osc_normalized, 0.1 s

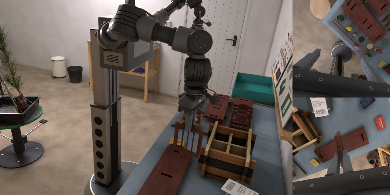R 557 -521 308, 0 0 -100, -22 -98 0, 9. L 359 360 423, 0 0 -100, 50 -87 0, 110. Base. Camera 695 -1256 732, -35 85 -40, 92 40 4

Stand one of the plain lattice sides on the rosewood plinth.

[-0.051, -0.111, -0.079, 0.003, -0.004, 0.048, 0.99, 0.000, 0.000, 0.000, 0.000, 0.000, 0.000, -1.00, 0.000, 0.000, 0.000]
